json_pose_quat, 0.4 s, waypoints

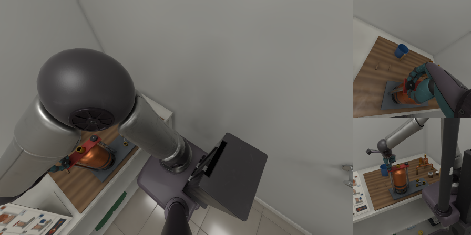R 405 289 1028, 0 1 -100, 93 -37 -1, 20, tips 9 29 124, 26 62 125, 6 66 125, -10 41 58, -22 41 52. Base. Camera -19 101 1547, 30 -42 -86, -81 -58 0
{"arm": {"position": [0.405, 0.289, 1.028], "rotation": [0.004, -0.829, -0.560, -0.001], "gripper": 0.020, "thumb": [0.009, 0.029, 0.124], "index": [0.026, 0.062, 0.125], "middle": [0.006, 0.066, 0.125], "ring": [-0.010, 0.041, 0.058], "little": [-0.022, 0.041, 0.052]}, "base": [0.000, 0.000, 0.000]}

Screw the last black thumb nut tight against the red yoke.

{"arm": {"position": [0.404, 0.287, 1.029], "rotation": [0.004, -0.801, -0.599, 0.000], "gripper": 0.005, "thumb": [0.024, 0.057, 0.113], "index": [0.022, 0.048, 0.120], "middle": [0.005, 0.052, 0.120], "ring": [-0.010, 0.041, 0.057], "little": [-0.021, 0.041, 0.052]}}
